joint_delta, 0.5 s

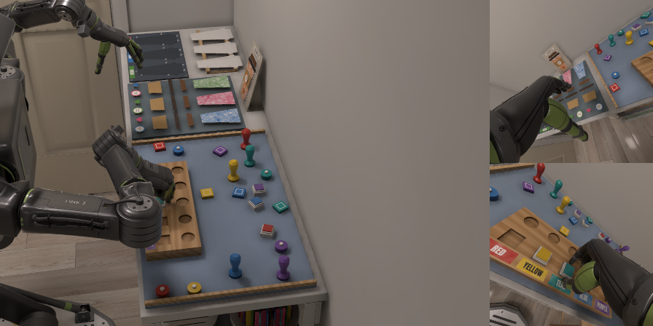R joints 86 18 -95 123 -133 96 -77, 398 4 856, 1 0 -100, 100 1 1, 21, tips 15 21 124, 15 70 126, 7 45 63, -10 43 56, -22 42 51. L joints 82 102 -50 134 89 -83 41, 325 385 1031, 1 0 -100, -99 -13 -1, 96, tips 15 12 123, 21 -106 124, 4 -106 125, -13 -107 122, -28 -104 102. Torso joints 334. Base. Camera 368 -1354 2046, 14 77 -62, 98 -17 1

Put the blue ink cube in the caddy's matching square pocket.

R534528530439540434385505t500497500i500506500m499498511r501498508l501497508 L500499500500500500500500 B500500500
